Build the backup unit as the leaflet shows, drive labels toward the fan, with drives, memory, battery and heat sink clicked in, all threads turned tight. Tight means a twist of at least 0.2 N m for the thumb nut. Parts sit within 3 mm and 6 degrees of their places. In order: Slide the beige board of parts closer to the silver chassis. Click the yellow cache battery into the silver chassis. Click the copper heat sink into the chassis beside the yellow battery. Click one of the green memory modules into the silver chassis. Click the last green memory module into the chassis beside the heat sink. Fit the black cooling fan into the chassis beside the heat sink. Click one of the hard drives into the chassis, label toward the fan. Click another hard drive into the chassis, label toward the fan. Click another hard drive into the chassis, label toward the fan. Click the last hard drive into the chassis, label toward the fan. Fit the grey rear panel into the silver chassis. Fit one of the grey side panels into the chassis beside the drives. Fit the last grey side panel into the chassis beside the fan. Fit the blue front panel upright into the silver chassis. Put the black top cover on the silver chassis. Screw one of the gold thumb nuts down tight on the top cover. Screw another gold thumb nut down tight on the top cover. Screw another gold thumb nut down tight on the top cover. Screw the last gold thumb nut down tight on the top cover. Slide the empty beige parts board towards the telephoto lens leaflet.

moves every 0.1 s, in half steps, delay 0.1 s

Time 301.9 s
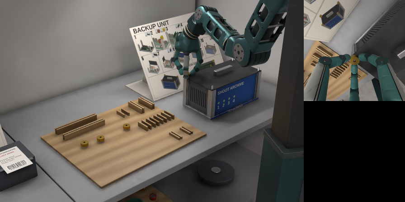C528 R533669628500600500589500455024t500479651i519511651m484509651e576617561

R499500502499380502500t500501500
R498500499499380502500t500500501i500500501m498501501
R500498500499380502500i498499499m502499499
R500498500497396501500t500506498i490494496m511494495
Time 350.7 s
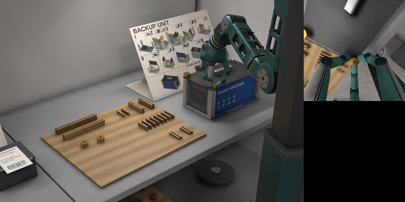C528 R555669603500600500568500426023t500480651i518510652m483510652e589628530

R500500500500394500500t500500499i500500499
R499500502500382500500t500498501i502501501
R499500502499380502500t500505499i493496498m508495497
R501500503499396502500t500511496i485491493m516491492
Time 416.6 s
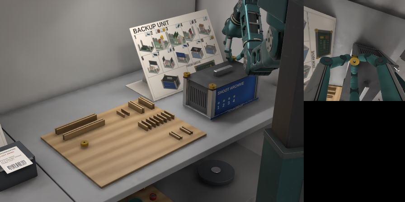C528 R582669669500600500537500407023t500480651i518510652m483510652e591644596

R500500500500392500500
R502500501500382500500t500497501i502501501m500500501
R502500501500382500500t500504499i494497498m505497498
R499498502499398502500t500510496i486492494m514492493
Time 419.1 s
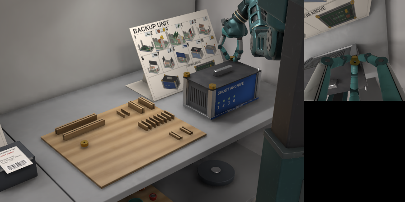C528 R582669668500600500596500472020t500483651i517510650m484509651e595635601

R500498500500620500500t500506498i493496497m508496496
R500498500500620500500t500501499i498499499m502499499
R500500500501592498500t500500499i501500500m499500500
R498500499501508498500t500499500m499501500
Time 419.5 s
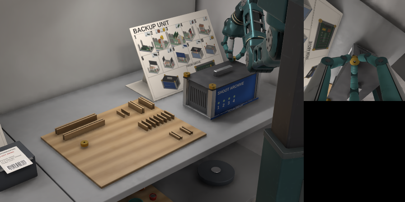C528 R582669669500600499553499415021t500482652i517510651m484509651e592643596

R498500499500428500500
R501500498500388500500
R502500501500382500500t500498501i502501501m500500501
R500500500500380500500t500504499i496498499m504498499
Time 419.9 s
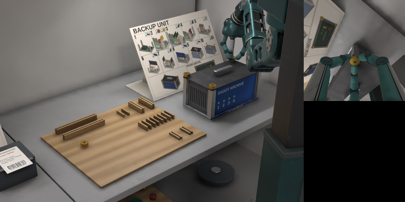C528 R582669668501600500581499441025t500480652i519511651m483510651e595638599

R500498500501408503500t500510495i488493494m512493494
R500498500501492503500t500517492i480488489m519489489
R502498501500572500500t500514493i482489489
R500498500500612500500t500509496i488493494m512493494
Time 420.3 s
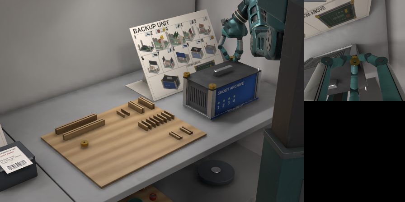C528 R582669668500600500598500480021t500482651i517510651m484509651e596631602

R500498500500620500500t500506497i492495496m508495496
R500498500502620501500t500502499i498499499m502499499
R498498499503592499500t500500499i501501500m499500500
R498500499501508498500t500499500i501501500m499501500
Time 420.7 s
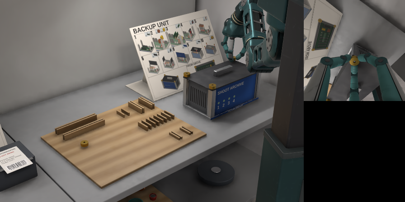C528 R582669668500600499554500416021t500481651i517510651m484509651e592643596

R500500500498428499500
R502500501500388500500
R500500500499382502500i498499500m502499500
R500500500499380502500t500507498i491495497m509495496
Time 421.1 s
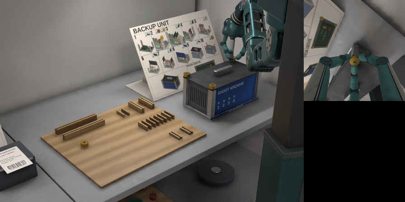C528 R582669668501600500574499433025t500480651i518511651m483510651e594641598

R500498500501408503500t500513494i484491492m517490491
R499498502502492501500t500515493i482490490m519489489
R500498500500572500500
R498498499500612500500
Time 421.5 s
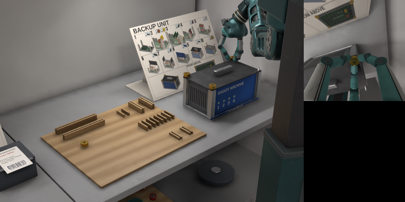C528 R582669668500600500598500480020t500482651i516509651m484509651e596631602

R498498499502620501500t500509496i489494494m512493494
R498498499502620501500t500502499i497498499m503498499
R497498501500592500500t500499500i501500500m499500500
R500500500501508498500t500499500m498501500
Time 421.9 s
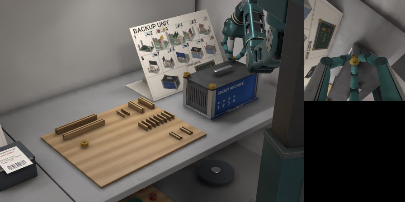C528 R582669668499600500554500416021t500481651i517510651m485509651e592644596

R500500500501430498500
R502500501500390500500
R502500501500380500500t500498501i502501501m498501501
R500500500500380500500t500505498i493496497m507496497
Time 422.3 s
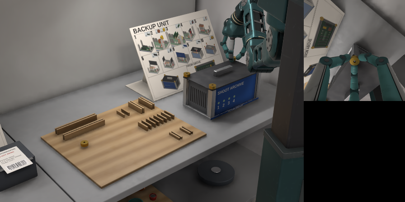C528 R582669669500600500580499441025t500480651i518510651m483510651e595638599

R498498499499408502500t500512495i486492493m515491492
R499498502499492502500t500516493i480489489m520489489
R499498502500572500500t500513494i482490490m517490490
R500498500502612501500t500512495
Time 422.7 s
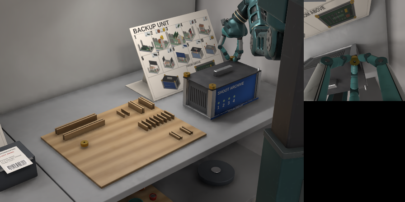C528 R582669668501600499598499480020t500482651i516509651m484509651e596631602

R500498500502620501500t500508496i489493494m511493494
R500500500500620500500t500502499i497498499m502499499
R497500501501594498500t500500499i501500500m499500500
R497500501501510498500t500499500i501501500m498501500
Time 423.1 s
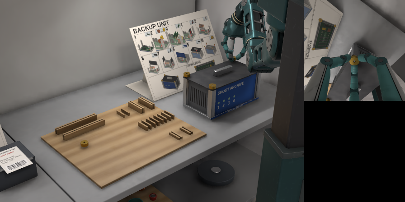C528 R582669668499600499546500411022t500481651i517510651m484509651e591644596

R498500499500428500500
R503500499500388500500
R502500501500382500500t500498501i502501501m500500502
R500500500500382500500t500503499i496498499m503498499
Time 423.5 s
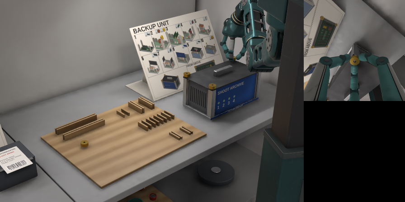C528 R582669668500600500574499433025t500480651i519511651m483510651e594641598

R499498502501410503500t500509496i488493494m512493494
R499500502501492503500t500516493i480488489m519489489
R500500500500572500500
R500498500500612500500
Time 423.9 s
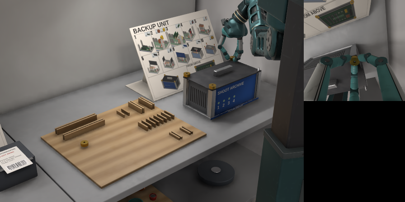C528 R582669669500600500598500480020t500482651i516509651m484509651e596631602

R500498500500620500500t500509496i488493494m512493494
R500500500500622500500t500502499i497498499m502499499
R498500499501608498500t500500499i501500500m499501500
R500500500503564499500t500500499
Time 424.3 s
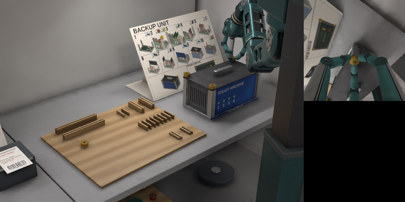C528 R582669668500600499554499416021t500481651i517510651m484509651e592643596

R497500501i501500500
hold
R498500499498500499500
hold
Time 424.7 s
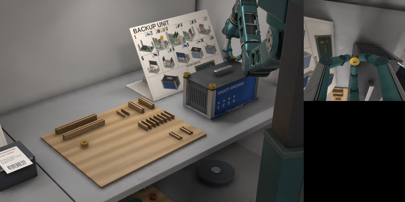C528 R582669669500600501528501404024t500480651i518511651m483510651e589645595

Ri499499499
R500500500500486500500
R501500498500444500500
R501500498500404500500
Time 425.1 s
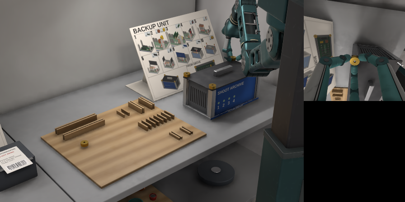C528 R582669669500600500534500406024t500480651i518511651m483510651e590644596

R502500501500384500500t500501500i498499499
R500500500499382502500t500496502i503502502m500500502
R500498500499382502500t500501500i497498499m503498499
R499498502501410503500t500508497i489493495m512493494
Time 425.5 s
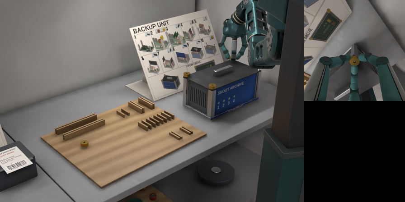C528 R582669668501600500591499459026t500479652i519511652m483510652e595634601

R501500503502494501500t500515493i480489489m519489489
R499500502500572500500i482490490m517490489
R500498500500612500500t500511495i485491492m516491491
R500498500500620500500t500507497i489494495m511494494
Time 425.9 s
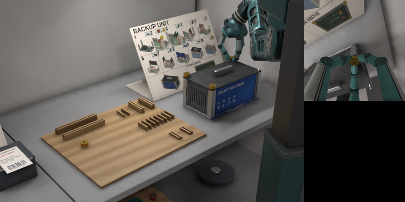C528 R582669668501600500593499463020t500482650i517510651m485509651e595635601

R500500500503622499500t500502499i497499499m502499499
R497500501503592499500t500500499i501500500m499500501
R499500502500510500500t500500499
R500500500498428499500m499500500
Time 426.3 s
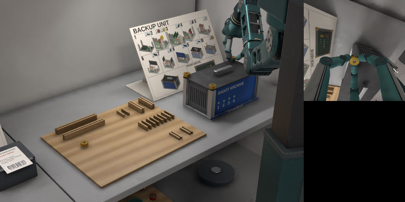C528 R582669668500600500540500408022t500481651i517510651m484509651e590645595

R503500499500388500500
R500500500502380501500t500500501i498499500m503498499
R500500500499380502500t500506498i490494495m512493494
R500498500499408502500t500512495i483490491m519489490
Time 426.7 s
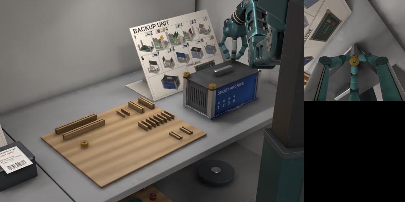C528 R582669668501600500591499459024t500480651i518510651m483510651e596634601

R499498502501492503500t500513494i481489490m519489489
R499498502500572500500i482490490
R497498501500612500500
R497498501501622498500t500509496i489494494m512493494
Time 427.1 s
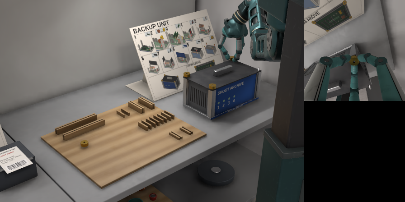C528 R582669668500600499593499464020t500481651i516509651m485509651e596635601

R497500501503622499500t500502499i497498499m502499499
R499500502502594501500t500499500i501500500m499500500
R501500503502510501500m499501500
R499500502500430500500
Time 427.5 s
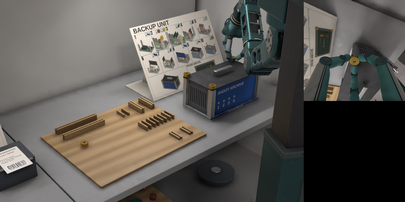C528 R582669668500600500541500409022t500480651i517510651m484509651e591644595

R500500500501390498500
R502500501500382500500t500497501i501501501m499501501
R499500502500380500500t500504499i493496497m507496497
R499498502501394503500t500511496i485491493m515491492
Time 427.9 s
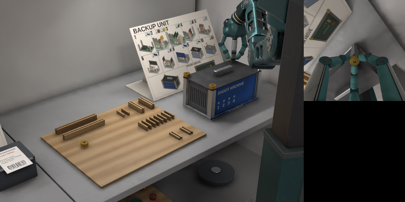C528 R582669668501600500586499449025t500479651i518511651m483510651e595638599

R500498500501438503500t500515493i480489489m520488488
R499498502501478503500t500512494
R497498501500496500500
Rm518490489
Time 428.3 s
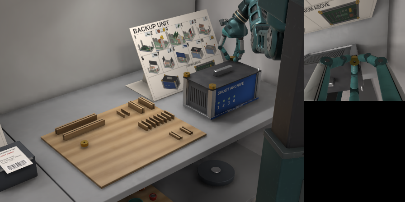C528 R582669668499600500600501496020t500482650i516509651m485509651e596627604

hold
R499498502500508500500t500516491i477487485m524486484
R499498502500534500500t500522487i470483478m530483477
R499498502501560498500t500523487i470483477m531482476
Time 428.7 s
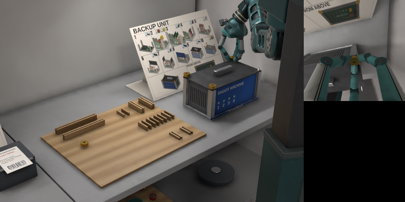C528 R582669668500600499600500495020t500482650i516509651m485509651e596627604

R497498501501574498500i470483477
R497498501500576500500
R499498502502576501500
R500498500502568501500t500522487
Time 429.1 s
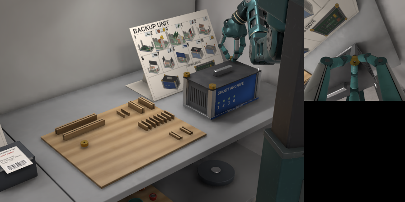C528 R582669668500600499588500452019t500483650i517510651m485509651e595637600

R502498501503542499500t500521487i467481475
hold
R500498500500504500500
Ri469482476
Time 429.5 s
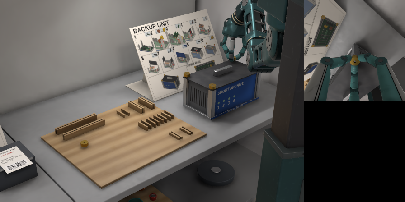C528 R582669668500600500569500427019t500483650i517510651m486508651e593642597

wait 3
R502496501
hold
hold
Rt500515492i478488486m521488486
Rt500504499i494497498m506497498
Rt500499500i501500500m499500500
Rt500499500i501501500
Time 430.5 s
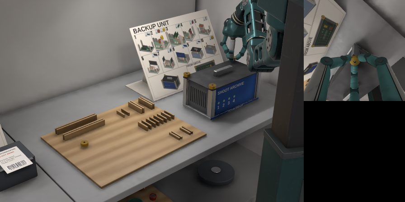C528 R582669668499600500569500427020t500482650i517510651m485509651e593642597

Rt500499499i502501499m499500499
Rt500499499
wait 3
Rt500501500
hold
hold
Rm501499499
hold
R500502500
hold
